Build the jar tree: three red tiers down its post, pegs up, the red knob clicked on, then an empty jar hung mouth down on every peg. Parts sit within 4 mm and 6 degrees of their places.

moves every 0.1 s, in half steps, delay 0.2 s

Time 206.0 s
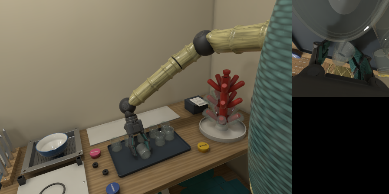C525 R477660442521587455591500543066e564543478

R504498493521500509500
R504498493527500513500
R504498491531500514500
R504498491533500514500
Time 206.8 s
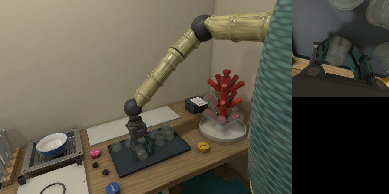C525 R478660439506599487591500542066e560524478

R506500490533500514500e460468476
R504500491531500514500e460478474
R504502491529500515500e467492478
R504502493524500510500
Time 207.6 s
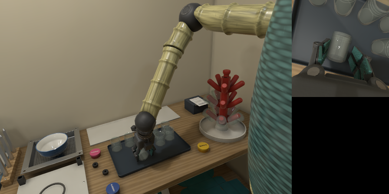C525 R480660435486595529590501543066e547514469

hold
R500500500500500500475
hold
hold
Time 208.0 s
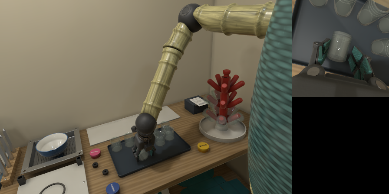C525 R480660435485594531590500543066e546514469

hold
hold
hold
R502486499
R502468499
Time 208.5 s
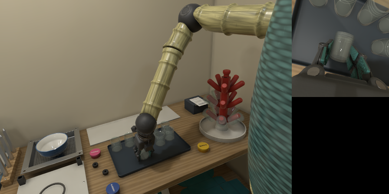C525 R480660435485594531590500543050e546514469

R501444504497492505500
R503426512496484509500
R511422530493478512500
R518428549492472515500
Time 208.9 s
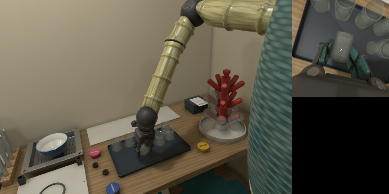C525 R480654435483594530589502545050e549509470

R527440567492468515500
R534452578492466515500e612446535
R538460585491466513500
R543466588493468510500
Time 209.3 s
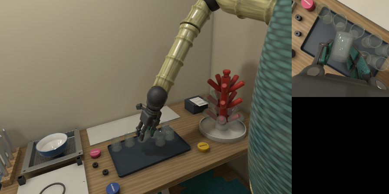C525 R484638445468593520577513562050e569495479

R548472588492470508500
R550478590493472506500
R551480587493474506500
R553482585495474504500
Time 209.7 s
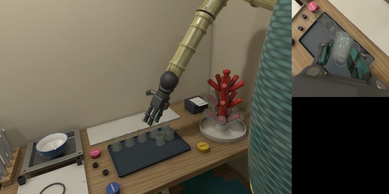C525 R495630467456590503556525579050e588483482

R557482586496474501500e453440459
R559484585496474501500e465462470
R564486582496474499500e476480482
R566486579495476497500
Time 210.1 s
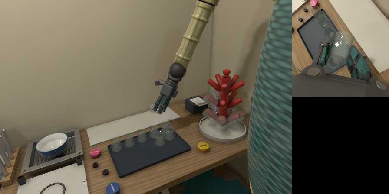C525 R508626486454588490537530588050e584468475

R569488576495476497500
R570488572495478495500
R575488568494478493500
R579486567496478493500
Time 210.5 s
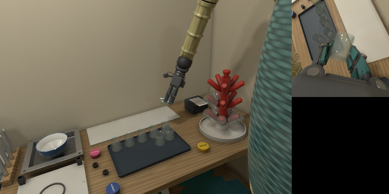C525 R521623502457588479522533592050e582465473

R582486564495480491500
R585484559493480490500
R587482552492480488500
R590482548494482485500
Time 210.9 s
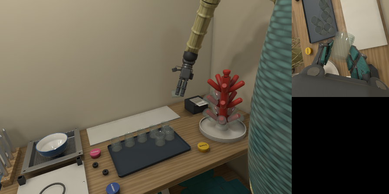C525 R541620519468589467508537593050e583468474

R594480540493484483500
R596480531491486482500
R600478524490486478500
R600476516489488476500
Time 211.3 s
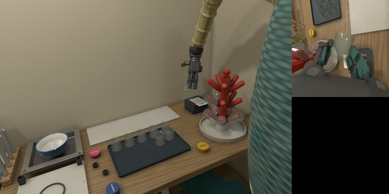C525 R562615529482589459500542591050e584471476

R601474505487490475500
R602474494486492473500
R599474483484494471500
R596472471483496469500
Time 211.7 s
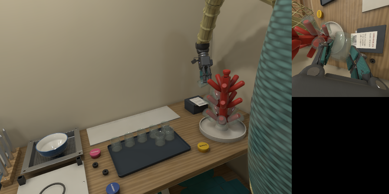C525 R585610532502586450500550586050e584473477

R591474460481498468500
R584476452478502467500
R574480444478504467500
R563482437479504469500
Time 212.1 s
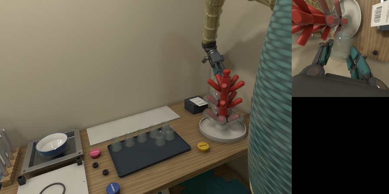C525 R607604526522576439512560579050e580475476

R552488432477506469500e473524499
R538494429477510471500
R524502429478510473500
R511510435479510477500
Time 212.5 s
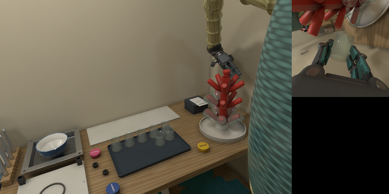C525 R620600513535558426530567568050e574479476

R501512452484508481500
R496510470491506490500
R496506485
R498502492499500498500
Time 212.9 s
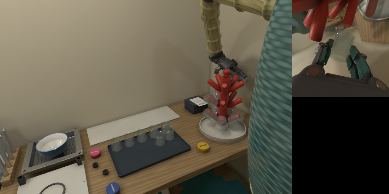C525 R622602501537542417545569556050e568486476

hold
R498498499500500500500
R498500499
R495506495
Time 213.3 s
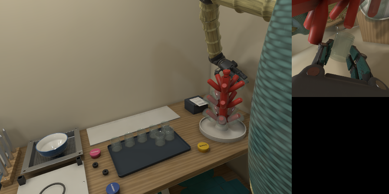C525 R622602500537541417546569555050e567488476

R487514491
R473526487501502502500
R464538481
R463542479
